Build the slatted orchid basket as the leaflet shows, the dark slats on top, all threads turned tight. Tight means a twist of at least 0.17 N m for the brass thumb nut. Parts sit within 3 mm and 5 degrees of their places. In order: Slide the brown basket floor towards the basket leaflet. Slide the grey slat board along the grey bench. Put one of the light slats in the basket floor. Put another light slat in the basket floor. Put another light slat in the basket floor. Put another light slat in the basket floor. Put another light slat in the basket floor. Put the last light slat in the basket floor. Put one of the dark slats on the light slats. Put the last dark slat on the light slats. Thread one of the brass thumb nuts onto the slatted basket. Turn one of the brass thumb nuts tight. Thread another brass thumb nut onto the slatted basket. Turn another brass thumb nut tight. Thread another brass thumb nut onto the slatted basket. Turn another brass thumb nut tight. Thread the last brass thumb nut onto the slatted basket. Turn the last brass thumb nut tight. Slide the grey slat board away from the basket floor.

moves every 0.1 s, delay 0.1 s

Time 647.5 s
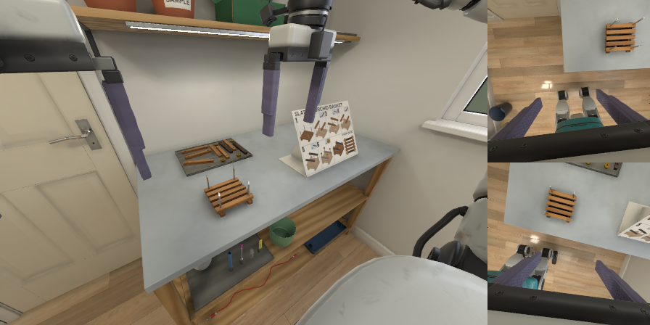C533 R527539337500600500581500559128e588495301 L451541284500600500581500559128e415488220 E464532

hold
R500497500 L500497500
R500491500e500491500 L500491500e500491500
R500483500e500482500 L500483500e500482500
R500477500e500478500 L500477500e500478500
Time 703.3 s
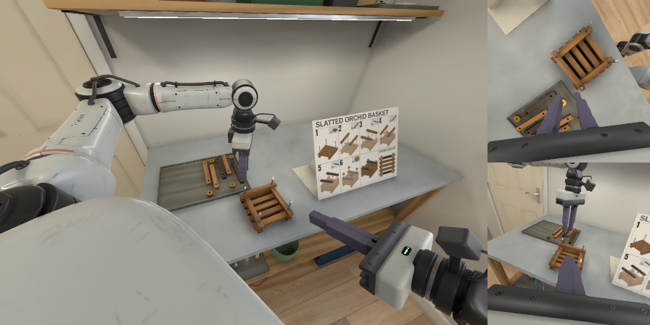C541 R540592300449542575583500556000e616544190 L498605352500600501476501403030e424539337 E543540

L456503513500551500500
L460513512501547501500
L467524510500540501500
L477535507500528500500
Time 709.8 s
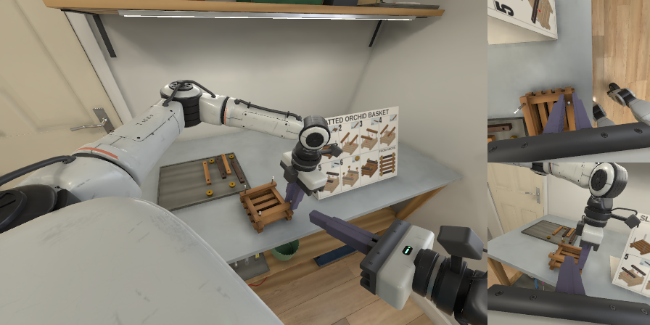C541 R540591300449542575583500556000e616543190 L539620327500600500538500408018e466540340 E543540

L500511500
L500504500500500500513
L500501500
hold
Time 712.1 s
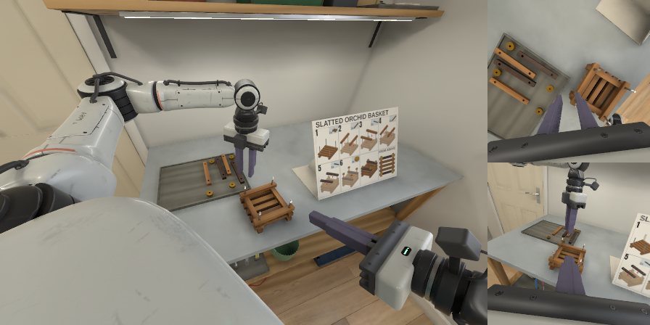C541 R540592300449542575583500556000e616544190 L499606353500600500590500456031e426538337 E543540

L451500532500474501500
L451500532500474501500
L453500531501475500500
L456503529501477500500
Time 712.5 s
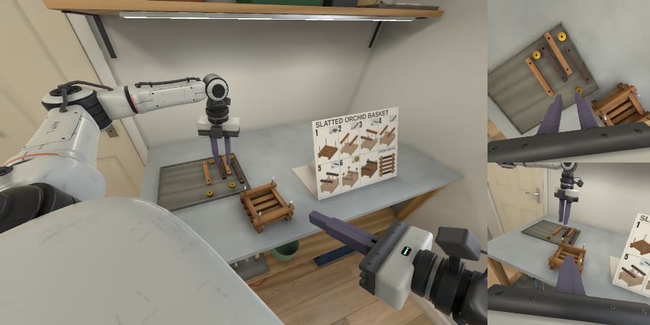C541 R540592300449542575583500556000e616544190 L478606368500600499600500495031e413541331 E543540

L463514525500481501500
L472526519500485501500
L482536512501491501500
L490540506501495500500
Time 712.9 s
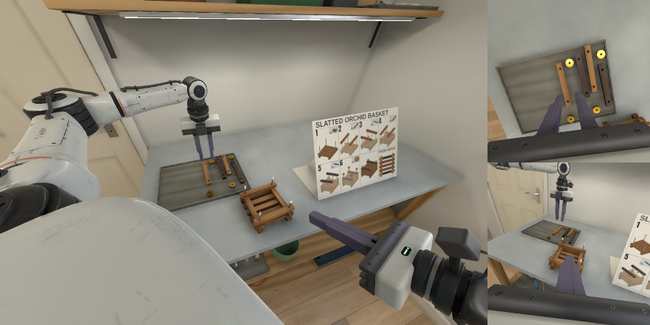C541 R540592300449542575583500556000e616544190 L462612379500600499597500525031e407543328 E543540

L497533502
L500523500
L501512500
L500504500
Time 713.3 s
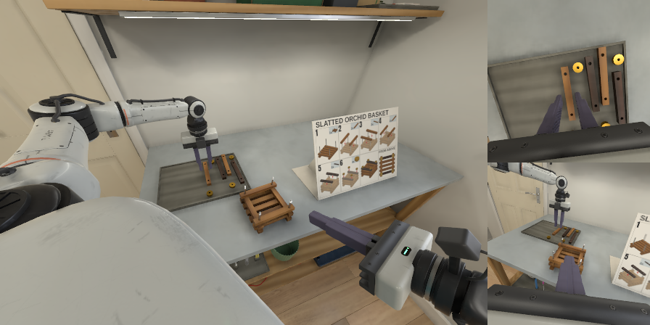C541 R540592300449542575583500556000e616544190 L459626380500600500596500529031e407545328 E543540

hold
L500500500
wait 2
L500506500
L500512500
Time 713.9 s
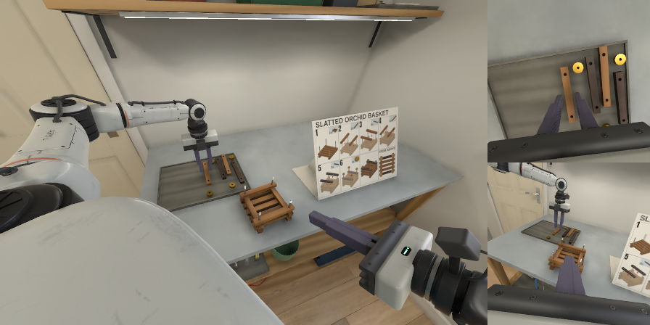C541 R540592300449542575583500556000e616544190 L459627380500600500596500529031e407545328 E543540

L500514499
L500511499
L500507500
L500503500
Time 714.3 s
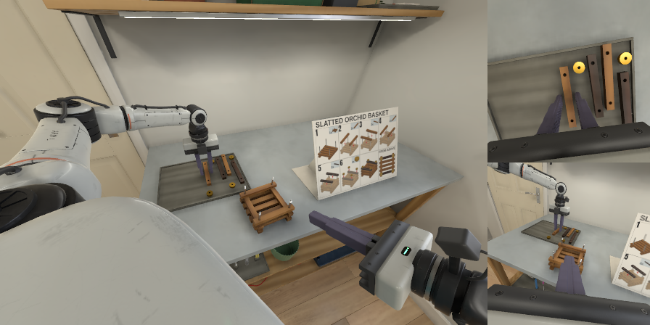C541 R540592300449542575583500556000e616544190 L459632380500600500596500529031e408546328 E543540

Le502496502
L500500500500500500470
hold
hold
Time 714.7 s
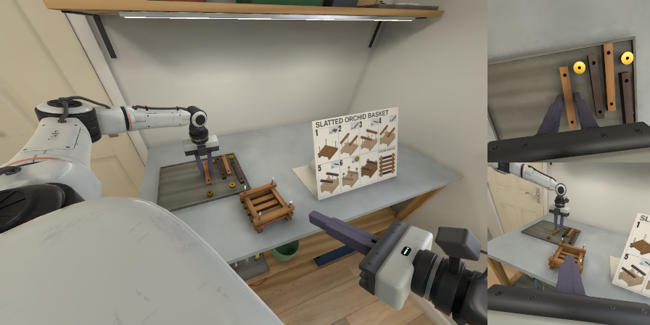C541 R540592300449542575583500556000e616544190 L459633380500600500596500529031e408546328 E543540

hold
hold
hold
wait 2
L500489500
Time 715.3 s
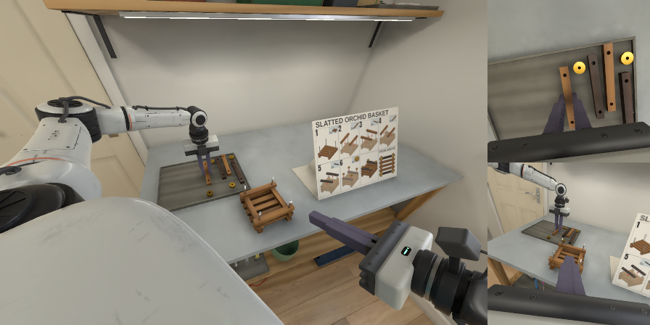C541 R540592300449542575583500556000e616544190 L459633380500600500596500529017e408546328 E543540

L501477499
L504465496
L509458491
L517459481499499501500
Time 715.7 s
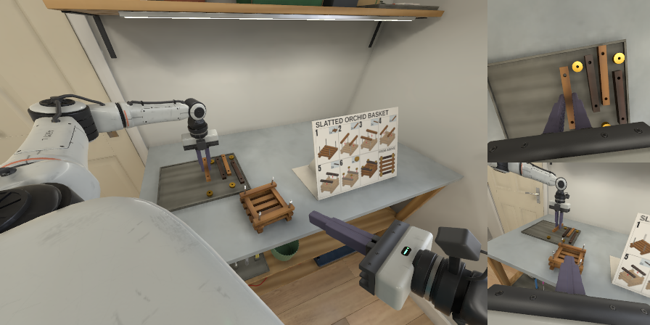C541 R540592300449542575583500556000e616544190 L460624379500600500596500529017e407545327 E543540

L525465473499498501500
L532474467500498500500
L535483463500498500500
Re501500500 L537491461499498500500e513491508
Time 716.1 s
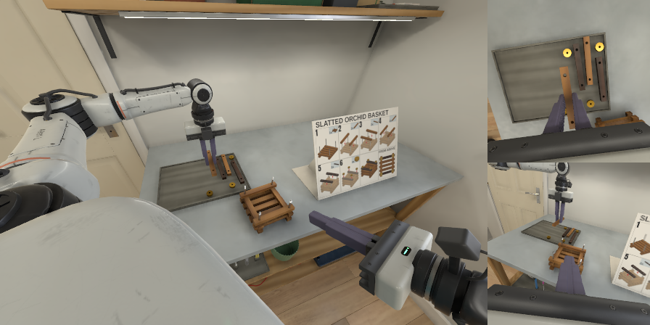C541 R540592300449542575583500556000e616544190 L470609368500600501595500531017e407543328 E543540

L539496459499498499500e518490510
L540498459499497499500
L539500459499497500500
L539500459499498500500
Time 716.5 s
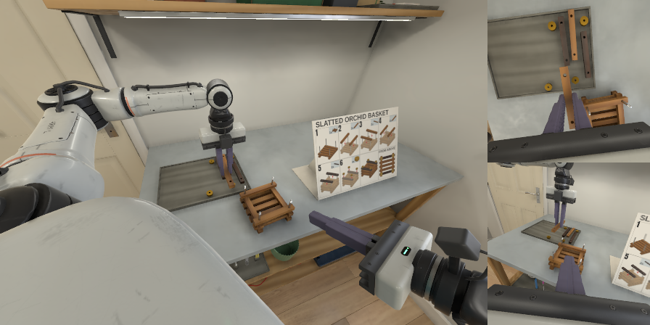C541 R540592300449542575583500556000e616544190 L487605351499600501594500534017e414539332 E543540

L538501460499498499500
L533501465499498499500e531493511
L525503473500498499500e526494508
L515507484e516497504
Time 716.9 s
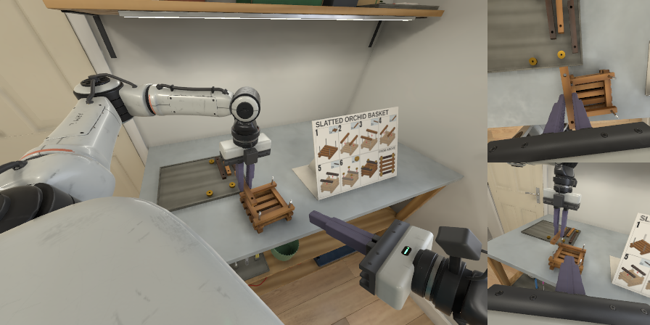C541 R540592300449542575583500556000e616544190 L502606334499600500593501537017e428537338 E543540

L507512492e508502502
L503509498
L501504500
hold
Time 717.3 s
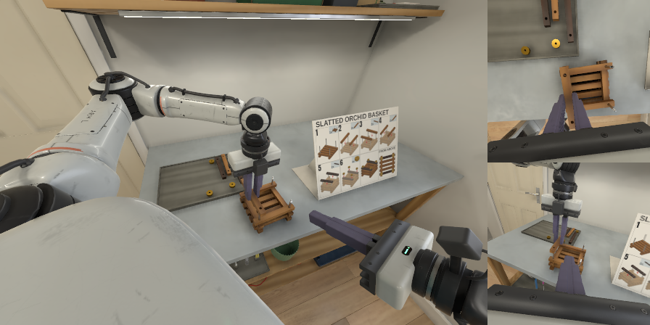C541 R540591300449542575583500556000e616544190 L507610329500600500592500538017e433537339 E543540

hold
L499501500
L499502500
L500504500
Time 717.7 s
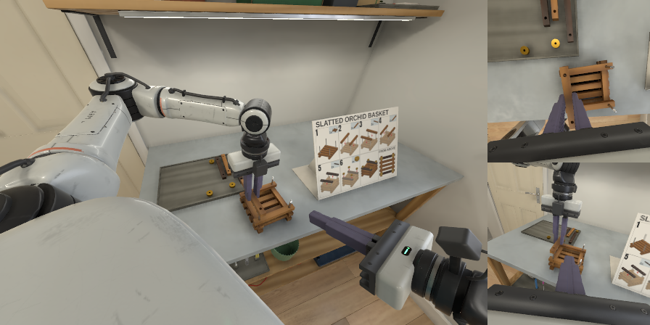C541 R540592300449542575583500556000e616544190 L507610329500600500592500538017e432537339 E543540

L500506500
L500507500
L500507500
L500507500
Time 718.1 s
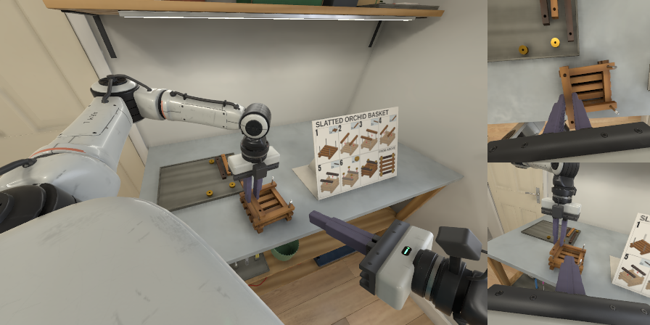C541 R540592300449542575583500556000e616544190 L507613329500600500592500538017e433538339 E543540

L500506500
hold
L500501500
hold
